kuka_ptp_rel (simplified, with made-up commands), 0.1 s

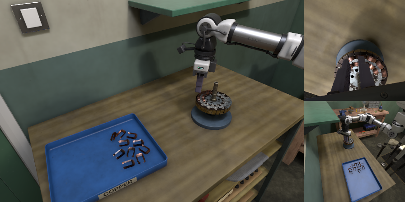R joints 53 98 -81 95 -80 96 -11, 768 -31 129, 1 4 -100, 82 -57 -1, 17. Torso joints 561. Base. Camera 202 284 522, 79 -18 -58, -26 -97 -5

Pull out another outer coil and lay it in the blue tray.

PTP_REL {A1 1.58, A2 0.15, A3 -0.14, A4 -0.74, A5 -0.80, A6 -0.16, A7 -2.48}
